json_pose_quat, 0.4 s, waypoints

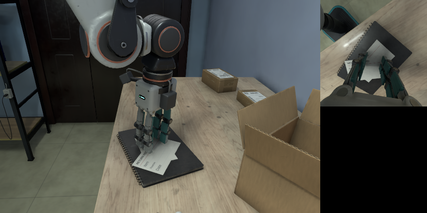R 176 -483 36, 6 4 -100, 55 -83 0, 44. Camera -274 -381 356, 86 -23 -45, -25 -97 2
{"arm": {"position": [0.176, -0.483, 0.036], "rotation": [0.011, -0.957, -0.289, -0.036], "gripper": 0.044}}

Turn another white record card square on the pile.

{"arm": {"position": [0.178, -0.481, 0.035], "rotation": [0.013, -0.945, -0.326, -0.035]}}
